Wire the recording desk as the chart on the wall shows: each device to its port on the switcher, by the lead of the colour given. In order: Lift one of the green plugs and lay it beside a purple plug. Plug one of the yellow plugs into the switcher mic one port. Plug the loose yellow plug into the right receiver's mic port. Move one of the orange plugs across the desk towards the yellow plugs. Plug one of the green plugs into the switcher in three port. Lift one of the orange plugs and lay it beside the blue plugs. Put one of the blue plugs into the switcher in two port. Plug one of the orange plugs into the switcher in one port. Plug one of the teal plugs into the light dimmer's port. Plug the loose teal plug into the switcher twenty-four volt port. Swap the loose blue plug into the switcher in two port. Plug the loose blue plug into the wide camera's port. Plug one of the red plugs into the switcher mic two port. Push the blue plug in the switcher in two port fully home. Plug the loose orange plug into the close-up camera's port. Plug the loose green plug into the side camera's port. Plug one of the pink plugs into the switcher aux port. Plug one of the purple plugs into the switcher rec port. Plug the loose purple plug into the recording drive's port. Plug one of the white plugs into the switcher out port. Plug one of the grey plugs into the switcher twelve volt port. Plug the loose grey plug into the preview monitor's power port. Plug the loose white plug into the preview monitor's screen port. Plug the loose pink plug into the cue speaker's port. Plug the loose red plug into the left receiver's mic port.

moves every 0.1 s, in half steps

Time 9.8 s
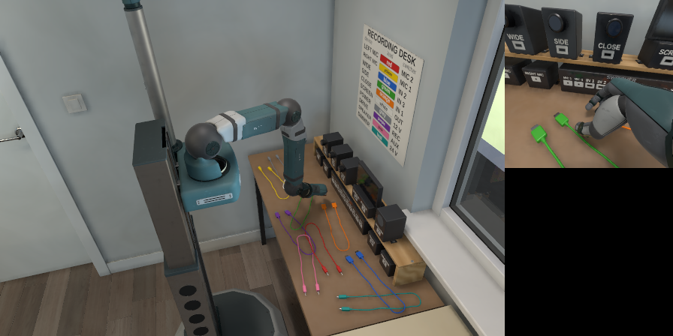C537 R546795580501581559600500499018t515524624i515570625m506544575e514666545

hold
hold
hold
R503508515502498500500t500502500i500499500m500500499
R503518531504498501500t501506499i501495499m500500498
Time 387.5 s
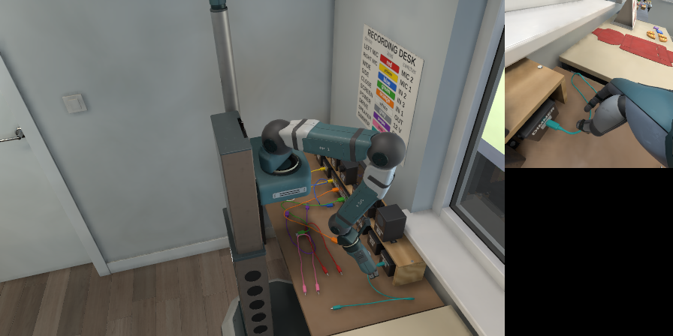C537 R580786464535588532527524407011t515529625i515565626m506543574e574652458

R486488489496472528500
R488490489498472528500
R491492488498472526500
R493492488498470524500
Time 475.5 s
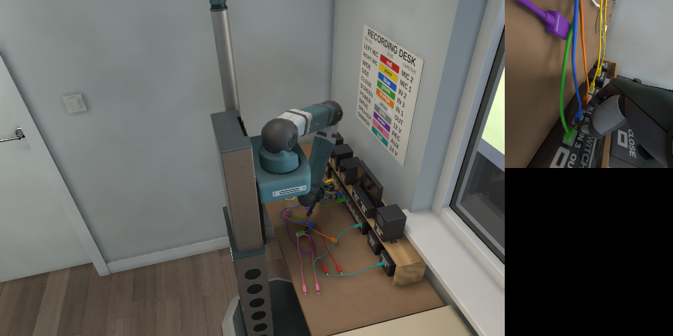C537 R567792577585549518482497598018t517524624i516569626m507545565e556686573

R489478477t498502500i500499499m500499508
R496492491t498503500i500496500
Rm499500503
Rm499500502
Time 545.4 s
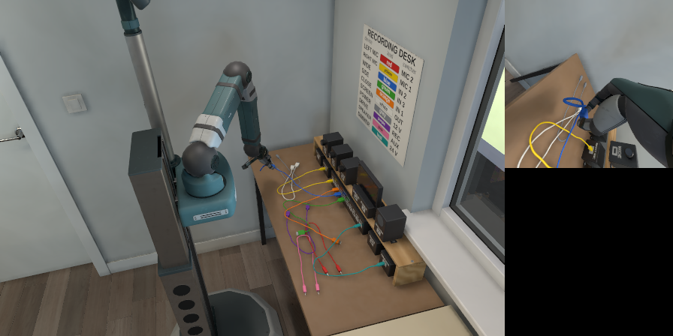C537 R496771608545589506489499599007t515532624i515561625m507545563e472636563

R510494502498526526500
R508496502498528526500
R510494502500528525500
R510494500503530523500
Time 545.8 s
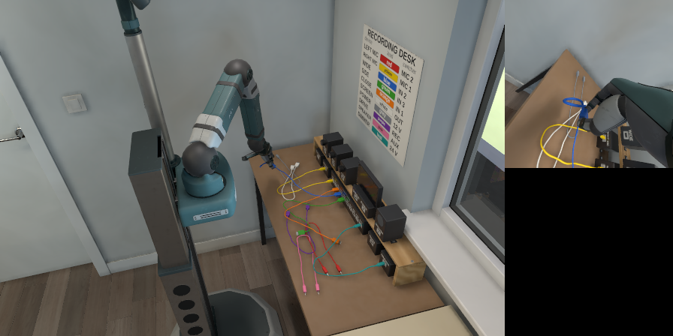C537 R497770608528596498509499600007t515532624i515561625m507545563e474634561

R509496498503530523500
R508496500505530522500
R508494500505530522500
R511494498505530522500
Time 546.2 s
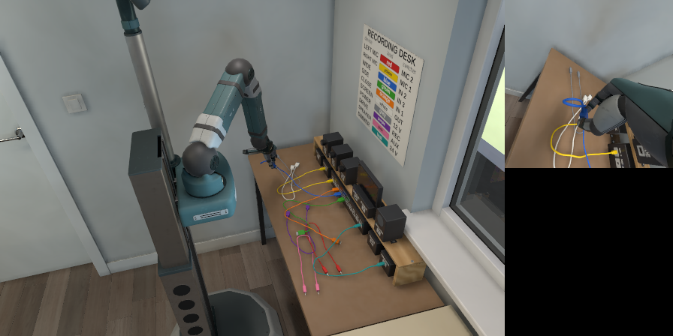C537 R498769608511599497532500595007t515532624i515561625m507545563e475632560

R511496498506530520500
R511496498508530518500
R511494498509530516500
R509494496507526514500
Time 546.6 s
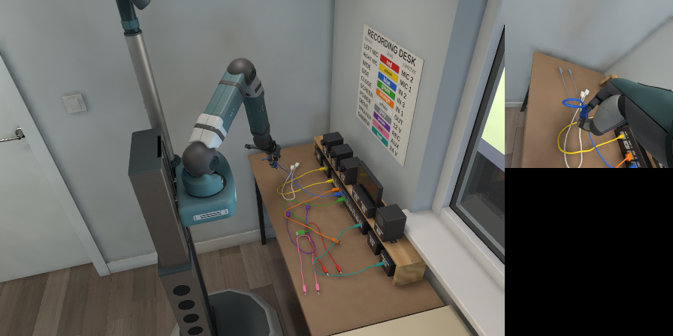C537 R500768608498600501552500586007t515532624i515561625m507545563e477632559

R507496495506520512500
hold
hold
hold
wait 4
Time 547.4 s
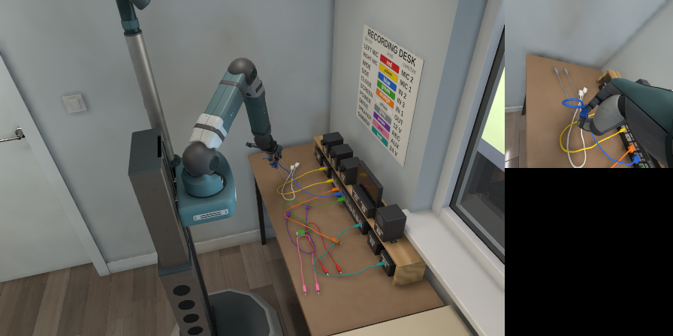C537 R500768608494600503557501582007t515532624i515561625m507545563e477631558

B504500500
B515500500
B530500500
R506502501 B543500500
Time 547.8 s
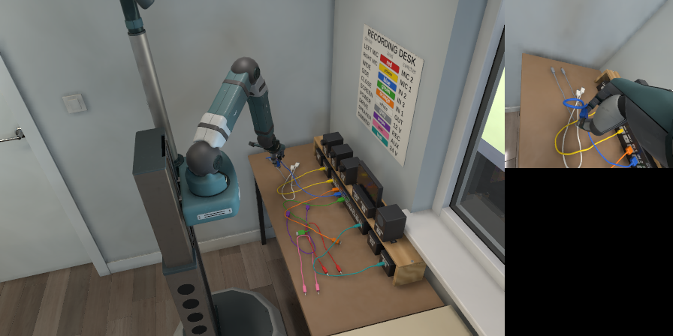C537 R506768609494600503557500582007t515532624i515561625m507545563e483631559

B553500500
B558500500
B556500500
B550500501
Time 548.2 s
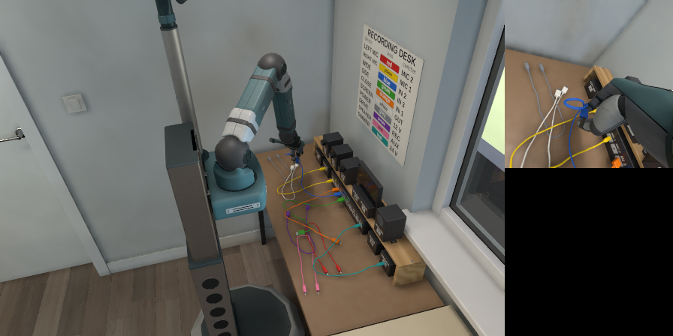C537 R529768614494600503557501582007t515532624i515561625m507545563e506631564

B540500501
B525500500
hold
hold
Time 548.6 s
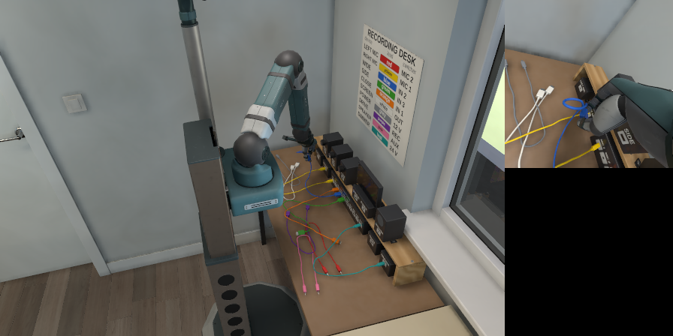C537 R540768617494600503557501582007t515532624i515561625m507545563e517631566

hold
hold
hold
hold
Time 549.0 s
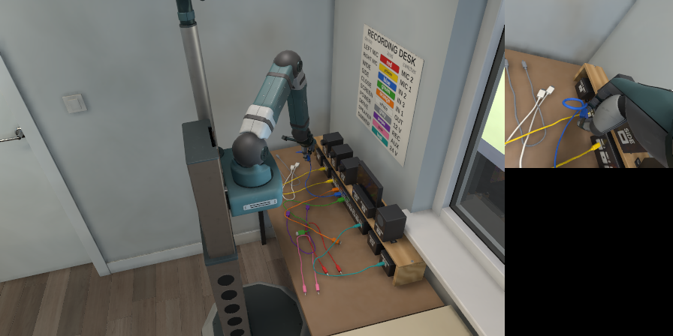C537 R540768616494600503557501582007t515532624i515561625m507545563e517631566

hold
hold
hold
R500500502499492494500
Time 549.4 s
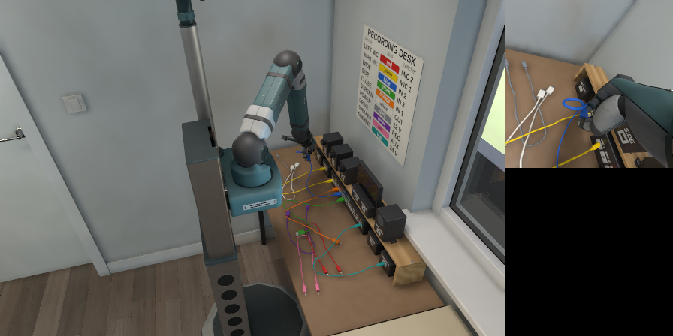C537 R540768616494600503557501582007t515532624i515561625m507545563e517631566

R497500505499482485500
R496500509501476480500
R496500509499474479500
R498500510499472477500
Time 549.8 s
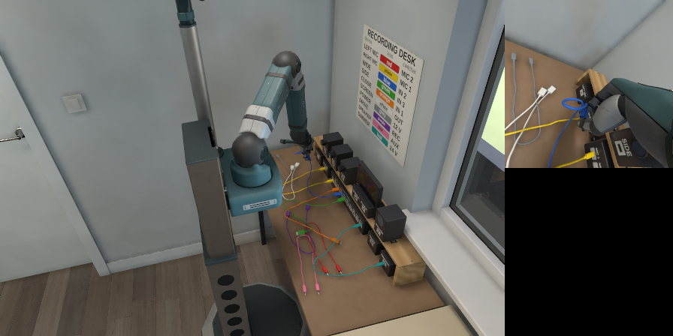C537 R540768618506600503543495590007t515532624i515561625m507545563e516632567

R498500510500472475500
R496500509499474477500
R498500510499474477500
R500502510500474475500
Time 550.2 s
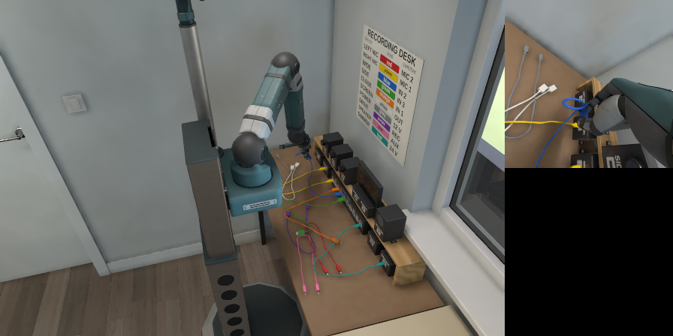C537 R540768620523597505523490597007t515532624i515561625m507545563e515634569

R502502509500476475500
R504500509500476475500
R504500511498476473500
R506502512498476473500
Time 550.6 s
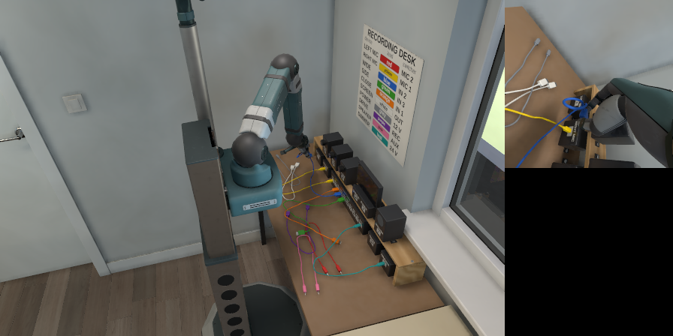C537 R541768622540591509503489599007t515532624i515561625m507545563e514636571

R509504512498478473500
R512502511498478473500
R512502511498478471500
R514504511499480469500
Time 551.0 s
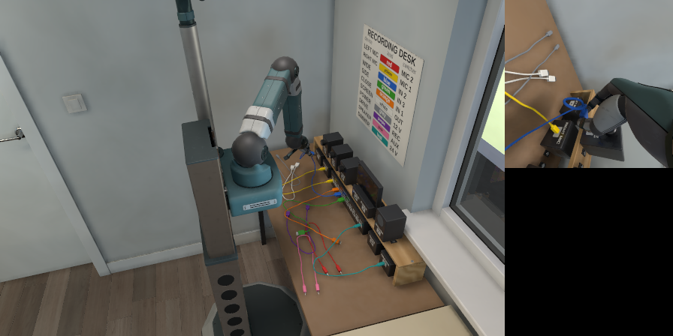C537 R544768625555582516484492598007t515532624i515561625m507545563e515639572

R517506514498480471500
R525512514498484473500
R532516513499490477500
R535516510499496487500
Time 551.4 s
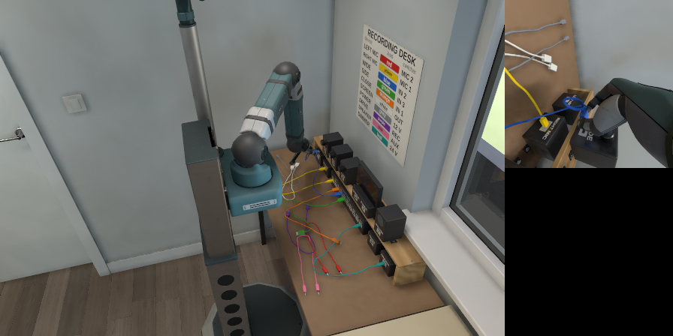C537 R550770628568570522472497596007t515532624i515561625m507545563e516645574

R531508507499502496500
R518502504
R506500501
hold
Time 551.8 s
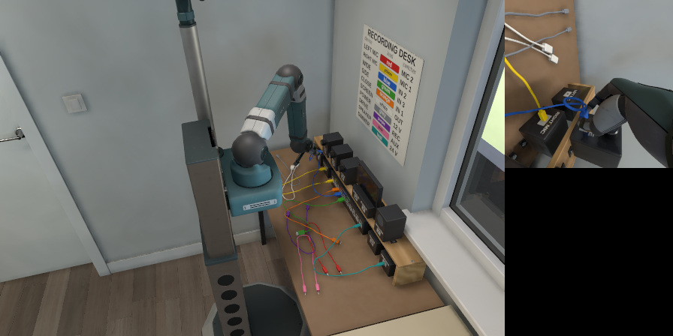C537 R554771630570569521473498596007t515532624i515561625m507545563e518647574

hold
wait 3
R504500499
R510500500
R512498501500502498500
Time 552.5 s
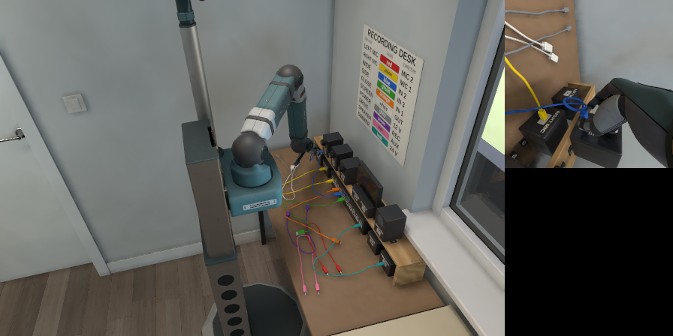C537 R555771630570568521473498596007t515532624i515561625m507545563e519647574

R512498501
R512500501500502500500
R512500503
R512500503
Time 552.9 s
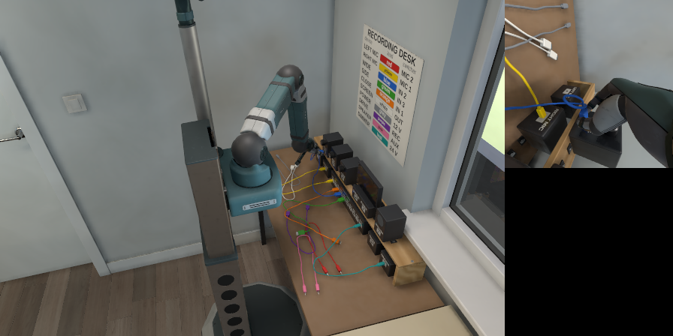C537 R556771630570568520474498597006t518532624i515561625m507545563e519647573

hold
hold
R509502498
hold
R508502500
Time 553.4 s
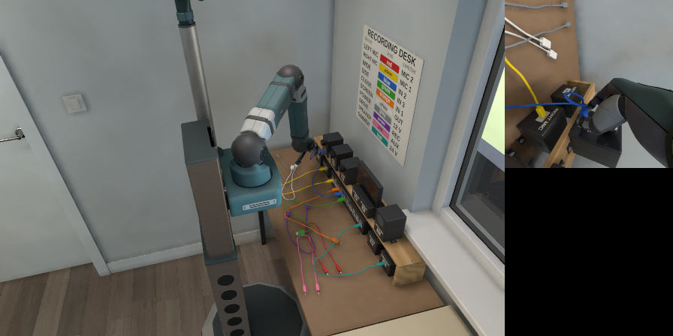C537 R556771630570568520474498597005t519534624i515563625m507545563e519647573

hold
hold
R510502500
R512502501
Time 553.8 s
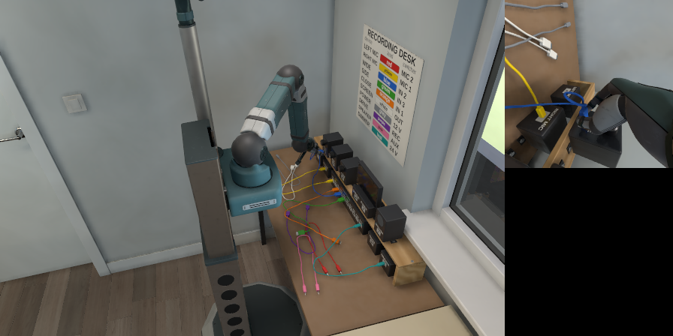C537 R556771630570568520474499597005t519534624i515563625m507545563e519647573

R512502501500502500500
hold
hold
R510500500
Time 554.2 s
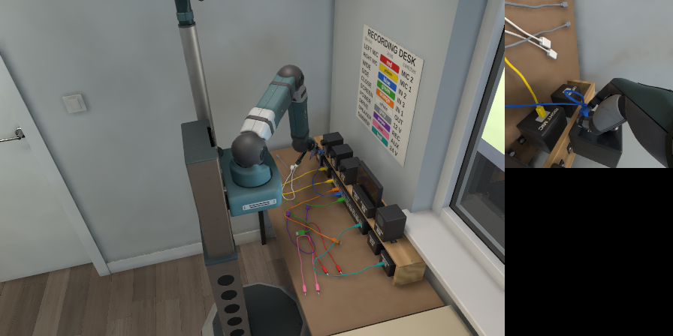C537 R557771630570568520474499597005t520535623i515563625m507545563e520648573

hold
hold
hold
R506502499t497512496i503484495
R500502498500500500500t496509497i502486496
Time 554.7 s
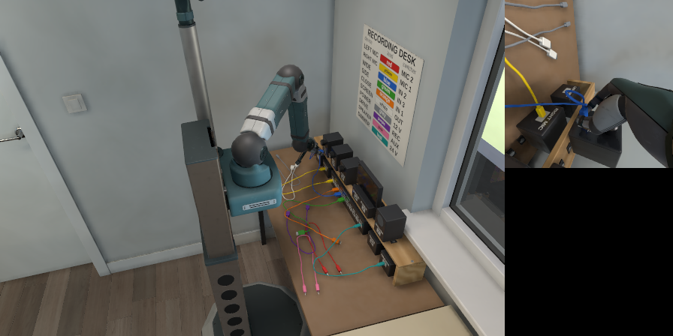C537 R557771630570568520474498597005t520534623i515563625m507545563e519647573

R497502497t497508498i502488497
R493502496500498500500t497507498i501489497
R489500495t498506498
R489500495t499507498i501491497
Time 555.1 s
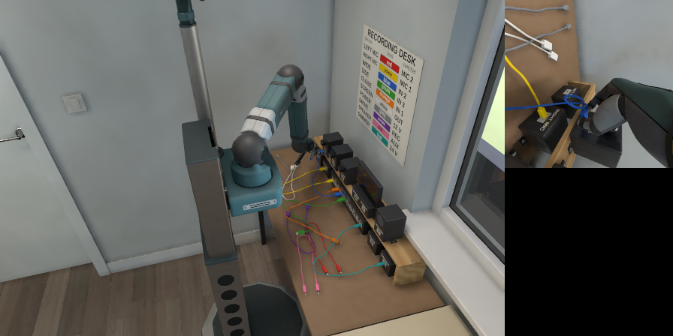C537 R555771629570568520473499596007t516533624i515563625m507545563e519647573

R492498498
Rt500507498i501492498
R498500500
hold
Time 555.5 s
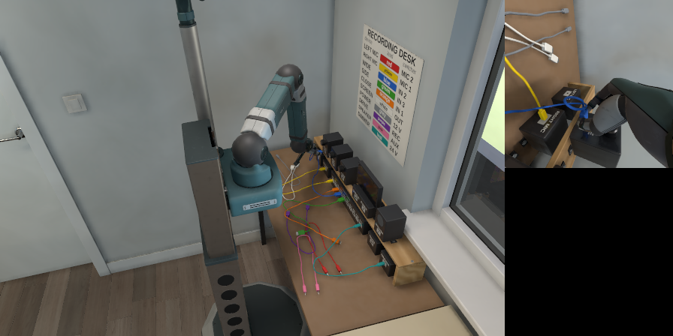C537 R554771629570568521473498596007t516532624i515562625m507545563e518647574

R500500500m500500501
Rt500506498i501493498
hold
hold
Rt501511497i502488496m500499501
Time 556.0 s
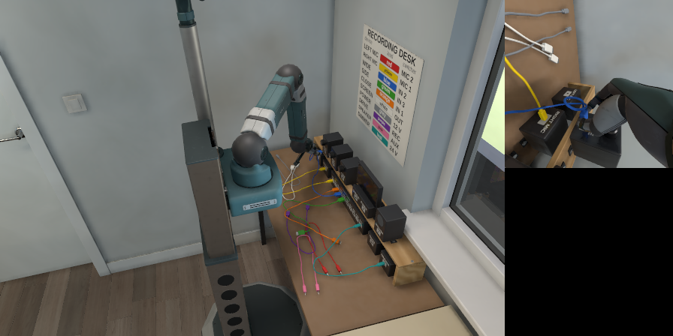C537 R554771629570569521473498596007t516531624i515562625m507545563e518647574

Rt501517495i503483494
Rt501518495i503482494
Rt501518494m500501499
hold
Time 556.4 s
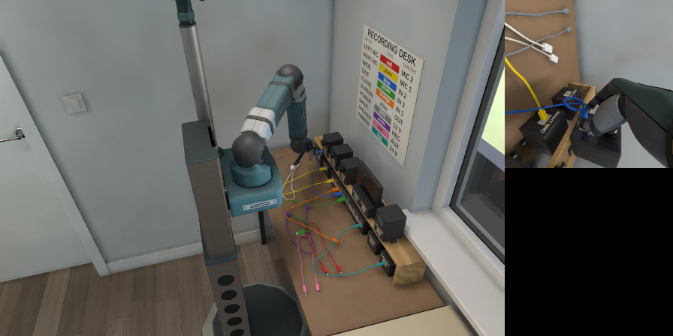C537 R554771629570569521473498596006t516532624i515562625m507544564e518647574

hold
R506500501500500498500
R510500502499500498500
R512500503499500498500
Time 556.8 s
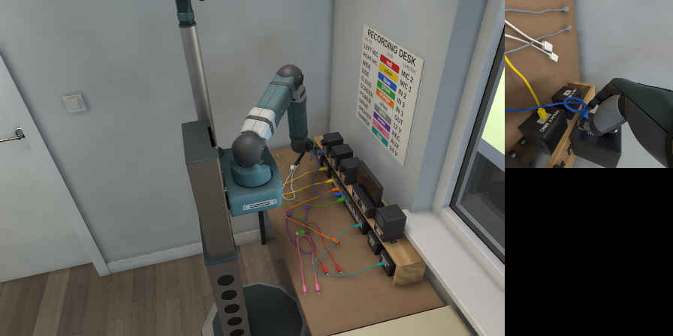C537 R555771630570568521473499596006t516532624i515562625m507545563e519647573

R510500502
R510500502
R512500503500502500500
hold
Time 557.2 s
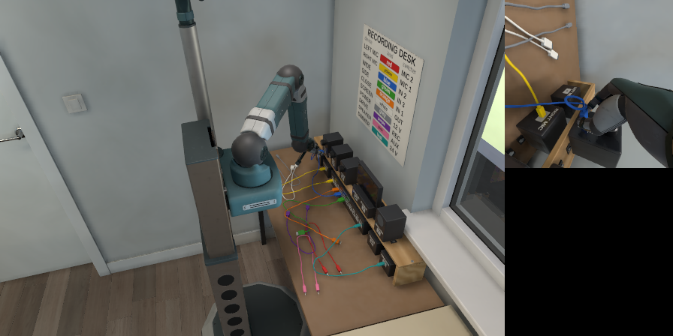C537 R556771630571568520473499596006t516533624i515562625m507545563e519648573

hold
hold
hold
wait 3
R507500497494492488500t502524490i505475489
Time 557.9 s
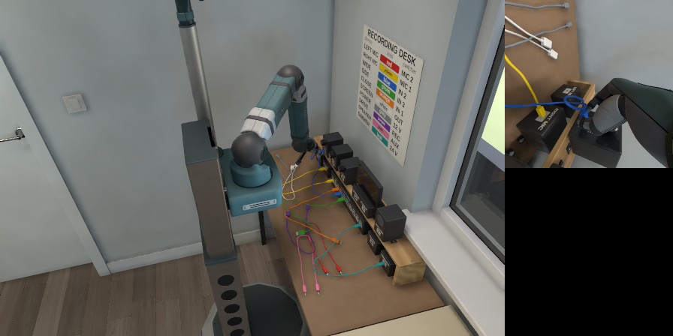C537 R556771630571568520473499596006t517533624i515562625m507545563e519647573

R509500496488486479500t502526489i505473488
R513500495485482474500t501526489
R517500496485482474500i505472488
R521502497487484475500
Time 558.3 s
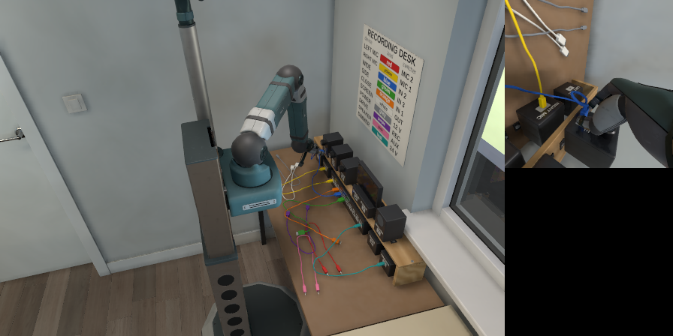C537 R557771630578557524463513592004t520535623i516563625m507545563e519648573

R523502499487486476500
R520500501491490484500
R518500500497498493500
R512500501506508510500
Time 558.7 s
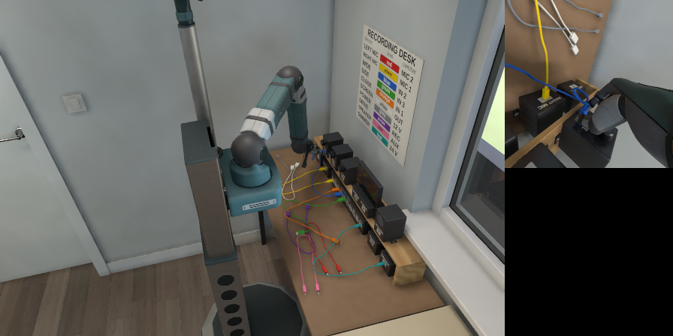C537 R558771630582550527458523588003t523536623i517564626m507545563e519649574

R508500500512516521500
R504500501515520526500
R502500500516520526500
R502500500515520524500
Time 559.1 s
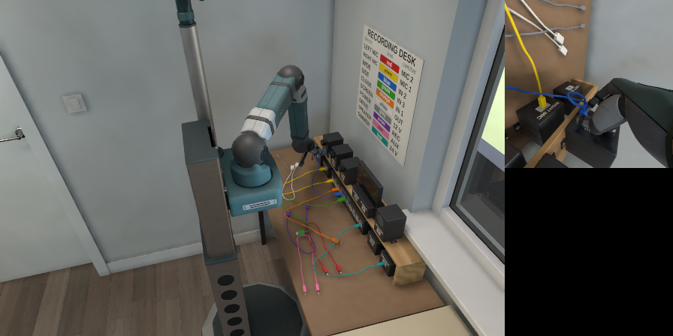C537 R558771630576561522467508594004t520535623i517563626m507545563e519648573

R504500501512516521500
R504500501506510512500
R502500500503504505500
hold
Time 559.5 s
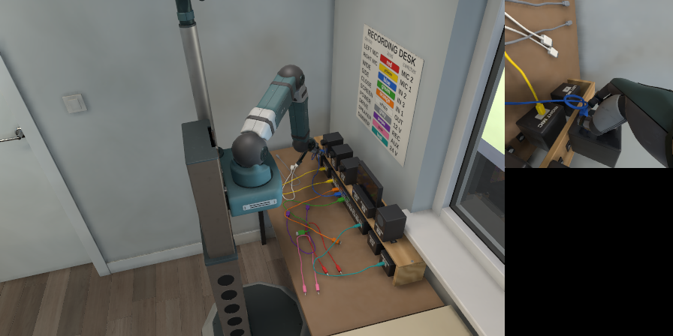C537 R557771630571567520474499596005t518535623i517563626m507545563e520647573

hold
R502500498
hold
Rt501525490
